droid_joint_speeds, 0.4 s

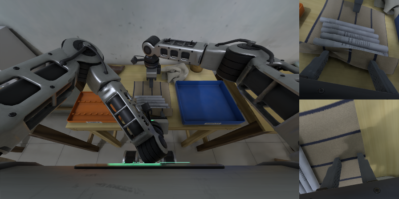R joints 78 7 -92 65 81 -82 -31, 507 -10 20, 0 0 -100, 100 -1 0, 33. L joints 82 -6 -126 125 -150 107 141, 309 -10 25, 77 -1 -64, -1 -100 0, 80. Torso joints 329. Base. Head 0 56. Camera 111 0 440, 56 0 -83, 0 -100 0

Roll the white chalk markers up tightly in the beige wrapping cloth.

[-0.02, -0.05, 0.00, -0.11, -0.01, 0.02, -0.06, 0.70, 0.00, 0.00, 0.00, 0.00, 0.00, 0.00, 0.00, 0.27, 0.000, 0.000, 0.000, 0.000, 0.00, 0.00]
